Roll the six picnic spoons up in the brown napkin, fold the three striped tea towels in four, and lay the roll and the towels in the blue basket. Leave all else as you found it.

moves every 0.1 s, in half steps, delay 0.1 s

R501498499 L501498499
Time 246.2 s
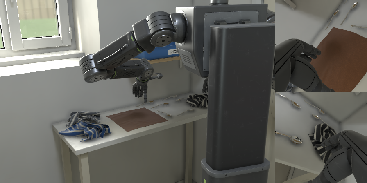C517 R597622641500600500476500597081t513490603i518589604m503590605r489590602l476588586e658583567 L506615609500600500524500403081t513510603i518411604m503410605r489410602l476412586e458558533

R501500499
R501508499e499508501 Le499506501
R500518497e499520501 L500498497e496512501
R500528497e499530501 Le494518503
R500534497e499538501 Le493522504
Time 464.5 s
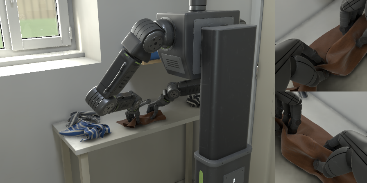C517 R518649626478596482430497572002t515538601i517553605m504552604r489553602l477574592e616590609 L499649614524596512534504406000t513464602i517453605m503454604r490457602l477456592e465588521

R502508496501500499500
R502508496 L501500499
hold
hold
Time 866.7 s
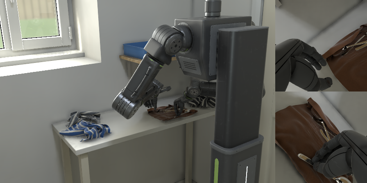C517 R557651643497600504438495579000t513535603i520542605m505544605r491534552l482533547e645605603 L521636635515597521538514408023t512479604i518443605m504442605r489442602l476441592e489598537

Rt501510496m500495497r500500498
Rt501511495i498494497m499494497r500500498
R503496500t501510496i499496498m499495497
R503488503t501503499i500501500m499499499r500500502l500500501
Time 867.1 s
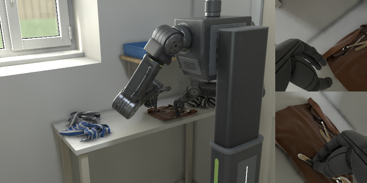C517 R557651643497600504438495579000t512535603i519542605m506544605r492534550l482534545e645605603 L521636635515597521538514408023t512479604i518443605m504442605r489442602l476441592e489598537

R505480511501504501500t501495501i501508501m500505500r500499503l500500503
R509474521501512501500t501490502i501510501m501509501r500500505l500499503
R513474534503520500500t500492501i501507500m501507501
R516476543503526500500t500493501i500506500m500506501l500500501
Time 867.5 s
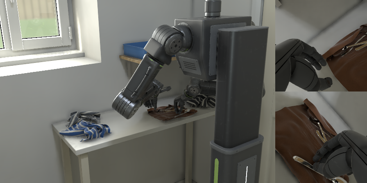C517 R557648645497600504440495580003t513532604i520548605m505548605r492533553l482533547e646605603 L521636635515597521538514408023t512479604i518443605m504442605r489442602l476441592e489598537

R517476550503528500500t500496500i500504500r500500501l500500502e487502510
R518478551501528501500t500496500i500504500m500504500r500500501
R516480543501524501500t500497500
R509488524
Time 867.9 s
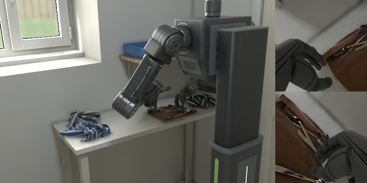C517 R560644653497600506454494588017t513525604i520554605m505554606r492534555l482533550e644605604 L521636635515597521538514408023t512479604i518443605m504442605r489442602l476441592e489598537

hold
hold
hold
R489506505504510493500
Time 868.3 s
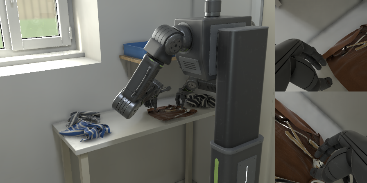C517 R561643657497600506460493591020t513523605i520555605m505556605r492534556l482533550e642605605 L521636635515597521538514408023t512479604i518443605m504442605r489442602l476441592e489598537

R478512512507518487500t500502500m500499500
R471514516508526482500t500501500i500499500e418522486
R473514515508526482500e414520476
R479516509505518487500e434514477
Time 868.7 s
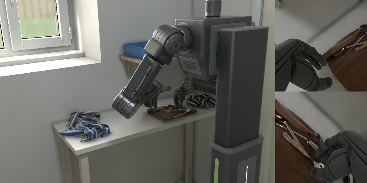C517 R558645658504600509467493594018t513524605i520555605m505555605r492534556l482533550e635607604 L521636635515597521538514408023t512479604i518443605m504442605r489442602l476441592e489598537

R489516505
R496516501
R500516500
R500512500
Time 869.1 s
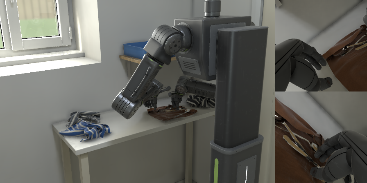C517 R556647660510599510474493596018t513524605i520554605m505555605r492534556l482533550e627609601 L521636635515597521538514408023t512479604i518443605m504442605r489442602l476441592e489598537

hold
hold
hold
Rt500503500i500498500m500497500
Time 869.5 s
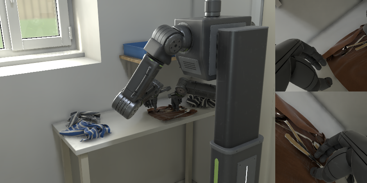C517 R555649660510599510474493596018t513524605i520554605m505555605r492534556l482533550e626609601 L521636635515597521538514408023t512479604i518443605m504442605r489442602l476441592e489598537

Rt500505500i500496500m500495500
Rt500505500i500495500m500495500
Rt500505500i500495500m500495500
Rt500505500i500495500m500495500
Rt500505500i500495500m500495500
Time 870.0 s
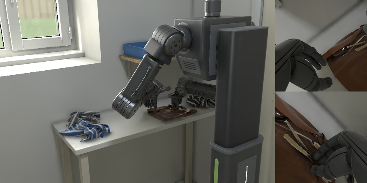C517 R555649660510599510474493596008t513529605i520550605m505549605r492534556l482533550e626609601 L521636635515597521538514408023t512479604i518443605m504442605r489442602l476441592e489598537

Rt500505500i500495500m500494500
Ri500496500m500497500
Rt500506498i499498499m500498498r500500499
Rt501508496i499498498m499498497r500500498l500500498
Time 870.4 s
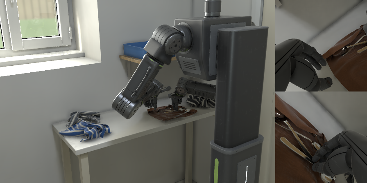C517 R555649660510599510474493596000t513533605i520545606m506545606r492534556l482533550e626609601 L521636635515597521538514408023t512479604i518443605m504442605r489442602l476441592e489598537

Rt501510497i499496499m499495498r500500497
Ri499495499
Rm500495499r500500498l501501498
Rr500501498
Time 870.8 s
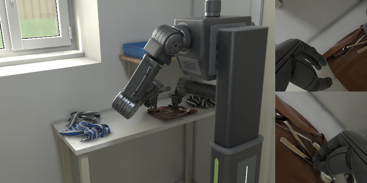C517 R555649660510599510474492596000t513537604i520544606m505543605r492534553l482533548e626609601 L521636635515597521538514408023t512479604i518443605m504442605r489442602l476441592e489598537

hold
Rl500500499
hold
hold
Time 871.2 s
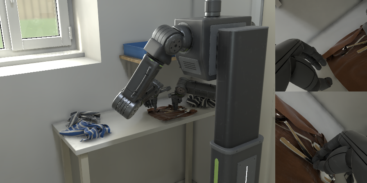C517 R555649660510599510474492596000t513537604i520543605m505543605r492534551l482534546e626609601 L521636635515597521538514408023t512479604i518443605m504442605r489442602l476441592e489598537

R510494499500496506500t500505498i499498499m500497499
R517488500500494511500t500502499i500499499m500499499r500500502l500500501
R525486501500492511500t500493500i501508501m500507500r500499503l500499503
R525486501500492511500t500497500i500502500m500503500l500499503
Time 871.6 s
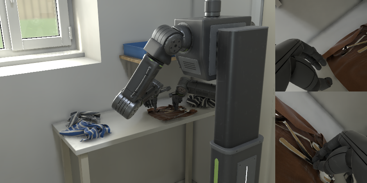C517 R556648660507599510473492596000t513536604i520543605m506543605r492534551l482534546e629609601 L521636635515597521538514408023t512479604i518443605m504442605r489442602l476441592e489598537

R528488501498492510500t500492500i500507500m500507500r500499502
R528490501497492508500t500497500i500501499m500502500r500500502l500500502
R530492502497492508500t500492500i500507500m500507500
R530492502498494507500t500489500i500511500m500511500
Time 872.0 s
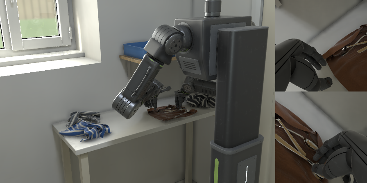C517 R561646661501600510469491595007t513530604i520549605m506549605r492533555l482533549e636608601 L521636635515597521538514408023t512479604i518443605m504442605r489442602l476441592e489598537

Rt500487500i500513500m500513500
R511496500t500491500
hold
hold
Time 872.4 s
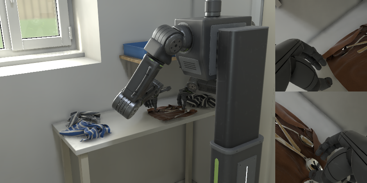C517 R564645661497600509466491594031t513518604i520561605m506562605r492534556l482533550e641607601 L521636635515597521538514408023t512479604i518443605m504442605r489442602l476441592e489598537

hold
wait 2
R497506500494512500500t500501500
R494514503492524500500i500499500m500499500
R494518503493522498500
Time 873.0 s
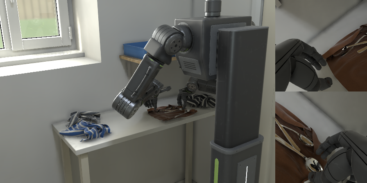C517 R564646661498600507470492595034t513516604i520563605m506563605r492534556l482533550e641607601 L521636635515597521538514408023t512479604i518443605m504442605r489442602l476441592e489598537

R496518501
R499516501500504500500
R501516501
hold
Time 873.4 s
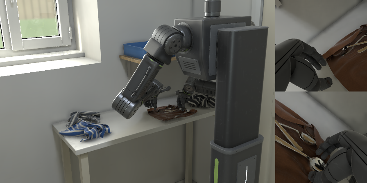C517 R563649662499600505477495597032t513517604i520562605m506562605r492534556l482533550e636608599 L521636635515597521538514408023t512479604i518443605m504442605r489442602l476441592e489598537

R501504499
hold
hold
Rt500505500i500496500m500496500
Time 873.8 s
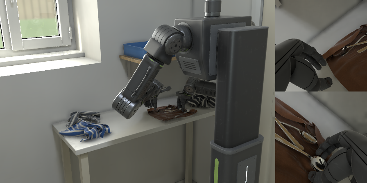C517 R564650662498600505477495597032t513517604i520562605m506562605r492534556l482533550e636608599 L521636635515597521538514408023t512479604i518443605m504442605r489442602l476441592e489598537

hold
Ri500496500m500495500
Rt500504500i500496500m499500500
Rt500504500i500496500m500501500
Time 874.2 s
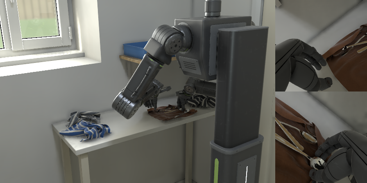C517 R564650662498600505477495597025t513521604i520558605m506559605r492534556l482533550e636608599 L521636635515597521538514408023t512479604i518443605m504442605r489442602l476441592e489598537

Rt500504500i500496500
Rt500505500i500501500
Rt500505500
Rt500505500
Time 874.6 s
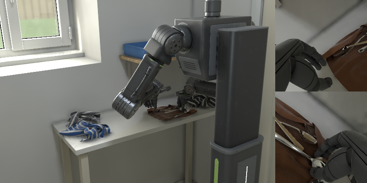C517 R564650662498600505477495597020t513525605i520556605m506560605r492534556l482533550e636608599 L521636635515597521538514408023t512479604i518443605m504442605r489442602l476441592e489598537

Rt500505500
Rt500505500
Rt500505500
Rt500505500
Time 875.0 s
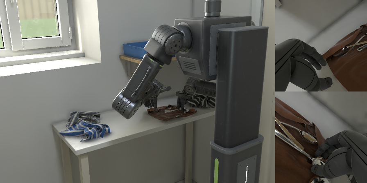C517 R564650662498600505477495597016t513530605i520557605m506560605r492534556l482533550e636608599 L521636635515597521538514408023t512479604i518443605m504442605r489442602l476441592e489598537

Rt500506499
Rt500506500
Rt500506499
Rt500506499
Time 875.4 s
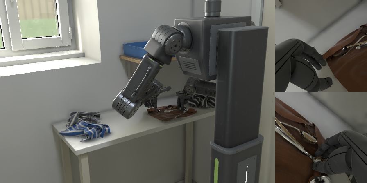C517 R564650662498600505477495597011t513535605i520557605m506560605r492534556l482533550e636608599 L521636635515597521538514408023t512479604i518443605m504442605r489442602l476441592e489598537

Rt500505498i499498500m500498500l500500499
Rt501508497i499496499m500496499r500500498l501500498
Rt502511495i499494498m500493498
Rt501510496i499494499r500500497l501500498
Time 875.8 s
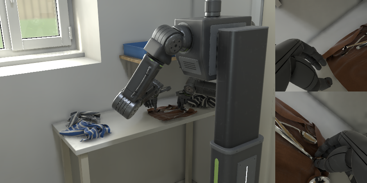C517 R564650662498600505477495597002t513542603i520555605m506558605r492534555l482533549e636608599 L521636635515597521538514408023t512479604i518443605m504442605r489442602l476441592e489598537

Rl501500498
Rr500500498
Rt501508497m499495499r500500498l500500498
Rr500500498l500500498
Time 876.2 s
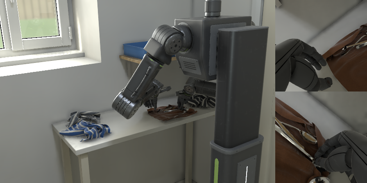C517 R564650662498600505477495597000t513544603i519554605m506558605r492534552l483533547e636608599 L521636635515597521538514408023t512479604i518443605m504442605r489442602l476441592e489598537

Ri500495498r500500498
Rt502508497m500494498r500500498l500500498
hold
hold
R501496499r500501498l500501499
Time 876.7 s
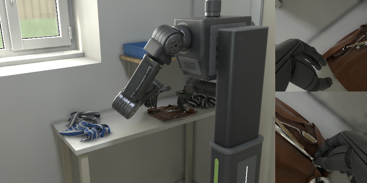C517 R564650662498600505477495597000t513544603i520553605m505557605r492533549l482533544e636608599 L521636635515597521538514408023t512479604i518443605m504442605r489442602l476441592e489598537

R500490497
R499486499
R499484499
R500484500t501509496i499496499m500496499r499501499l500501499
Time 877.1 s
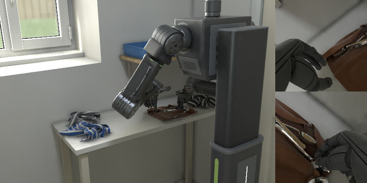C517 R563649662499600505477495597000t513544603i520553605m505556605r492534548l482534543e636608599 L521636635515597521538514408023t512479604i518443605m504442605r489442602l476441592e489598537

R500484500
R500484500
R500484497
R500488497500502500500
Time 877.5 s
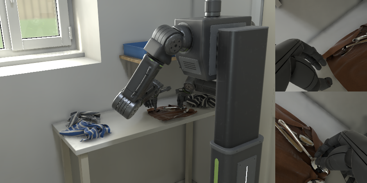C517 R563646662499600505477495597000t513544603i520554605m505556605r491535547l482535542e636608600 L521636635515597521538514408023t512479604i518443605m504442605r489442602l476441592e489598537

hold
hold
hold
hold
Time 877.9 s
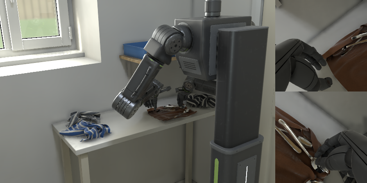C517 R563645662499600505478495597000t513544603i520554605m505556605r491535547l482535542e635608599 L521636635515597521538514408023t512479604i518443605m504442605r489442602l476441592e489598537

hold
R497494500500494500500
R494490503500488500500
R491486505500484500500
R493486507500484500500
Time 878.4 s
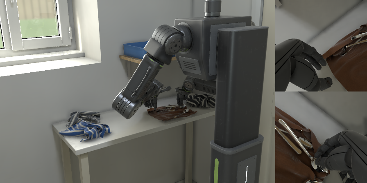C517 R563644662498600505475495597000t513544603i520554605m505556605r491535547l482535542e636608600 L521636635515597521538514408023t512479604i518443605m504442605r489442602l476441592e489598537

R491486505500484500500
R491486505500484500500
R491486505500484500500
R491488505500484500500
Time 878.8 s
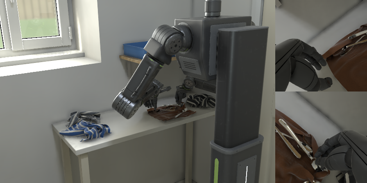C517 R561642663498600505466495594000t513544603i520554605m505556605r491535547l482535542e637607604 L521636635515597521538514408023t512479604i518443605m504442605r489442602l476441592e489598537

hold
R499494501
hold
hold
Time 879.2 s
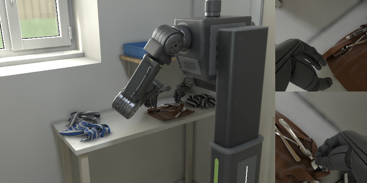C517 R560641664498600505459495591000t513544603i520554605m505556605r491535547l482535542e637606606 L521636635515597521538514408023t512479604i518443605m504442605r489442602l476441592e489598537

hold
hold
Li500501500m500501500r500501500
Rt500510496r500501500 L506500497t501496500
L510500496500496497500t500500501
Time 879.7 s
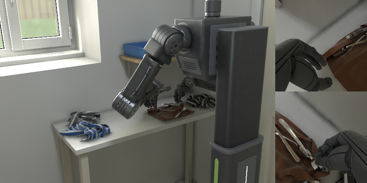C517 R560641664498600505459495591000t513544603i520554605m505556605r491535547l482535542e637606606 L521636635515597521538514408023t512478604i518443605m504443605r489442602l476441592e489598537

L513500496502496496500t501495499i500502500m500501500
Rt501511495i499494499m500495498 L513500496502494496500t500501500i500500501
L513502496502494496500i500499500
L514502495502494496500i500499500
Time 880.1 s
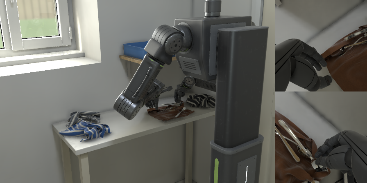C517 R560641664498600505459495591000t512544603i520554605m505556605r491536547l482535542e637606606 L523636634516596522540513409019t513476604i518444606m504444605r489443602l476441592e490599536

L514502495503494494500m500499500
L516502496503494494500t500501500e507504499
L514502498502494496500m499500500l500501500e507504502
L516502496500494494500t500500501i500501500m500501500r500501500
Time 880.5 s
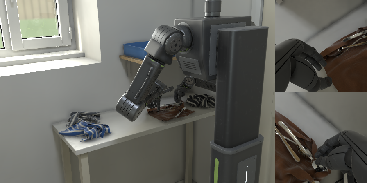C517 R560641664498600505459495591000t512544603i519554605m505556605r491536547l482535542e637606606 L526637634519595523544513411022t513478604i518443605m504443605r489443602l476441592e492600535

L513502496502494496500t500499500m500501500
L513502496502494496500
L514502495502496496500
L516502496503496494500
